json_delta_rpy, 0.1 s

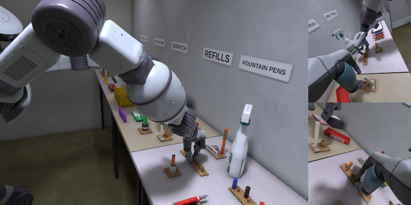R 660 -644 46, 9 0 -100, 100 2 9, 9, tips 22 37 153, 23 79 155, 9 54 93. L 705 -409 158, 0 0 -100, -7 100 0, 13, tips 21 -34 153, 23 -82 155, 8 -54 93. Camera 26 -1035 559, 66 66 -36, 72 -69 3

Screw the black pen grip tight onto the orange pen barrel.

{"right": {"position": {"x": 0.0, "y": -0.1, "z": 0.0}, "grip": 0.03, "thumb": {"thumb_x": 0.0, "thumb_y": 1.6, "thumb_z": 0.0}, "index": {"index_x": 0.5, "index_y": -1.5, "index_z": 0.0}}, "left": {"position": {"x": 0.0, "y": -0.1, "z": 0.0}}}
